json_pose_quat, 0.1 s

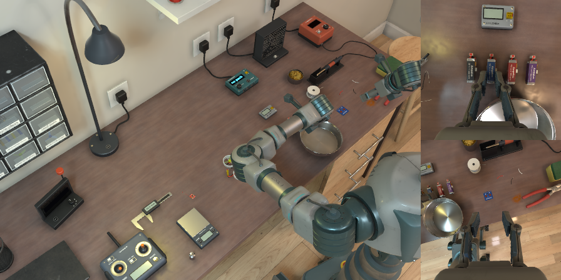R 451 -270 165, 47 0 -88, 0 -100 1, 46. L 531 -22 20, 37 10 -92, 25 -97 0, 16. Base. Camera -254 737 1371, 52 -29 -80, -47 -88 1
{"right": {"position": [0.451, -0.270, 0.165], "rotation": [0.002, 0.970, 0.003, 0.243], "gripper": 0.046}, "left": {"position": [0.531, -0.022, 0.020], "rotation": [0.027, -0.972, -0.126, -0.196], "gripper": 0.016}, "base": [0.000, 0.000, 0.000]}

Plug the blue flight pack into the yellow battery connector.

{"right": {"position": [0.451, -0.269, 0.165], "rotation": [0.003, 0.970, 0.003, 0.243]}, "left": {"position": [0.531, -0.022, 0.025], "gripper": 0.013}}
